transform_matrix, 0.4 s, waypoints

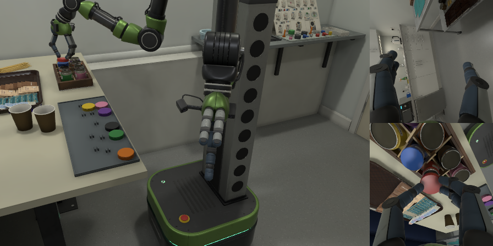R 511 -417 875, 9 14 -99, -79 61 1, 29, tips 0 -24 144, 12 22 146, -12 24 146. L 323 599 952, 48 75 -45, -25 -38 -89, 126, tips 0 75 145, 12 -74 147, -12 -74 147. Base. Camera 573 1020 1306, -36 -79 -50, -91 41 3
right matrix: -0.600 -0.795 0.093 0.511 -0.782 0.607 0.144 -0.417 -0.171 0.014 -0.985 0.875; gripper: 0.029; thumb: 0.000 -0.024 0.144; index: 0.012 0.022 0.146; middle: -0.012 0.024 0.146
left matrix: 0.841 -0.247 0.482 0.323 -0.542 -0.382 0.749 0.599 -0.001 -0.891 -0.455 0.952; gripper: 0.126; thumb: 0.000 0.075 0.145; index: 0.012 -0.074 0.147; middle: -0.012 -0.074 0.147
base: 0.000 0.000 0.000

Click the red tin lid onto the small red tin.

right matrix: -0.600 -0.795 0.093 0.510 -0.782 0.607 0.144 -0.417 -0.171 0.014 -0.985 0.856; gripper: 0.015; thumb: 0.000 -0.008 0.139; index: 0.012 0.009 0.142; middle: -0.012 0.011 0.142
left matrix: 0.841 -0.247 0.482 0.323 -0.542 -0.383 0.748 0.599 0.000 -0.890 -0.456 0.952
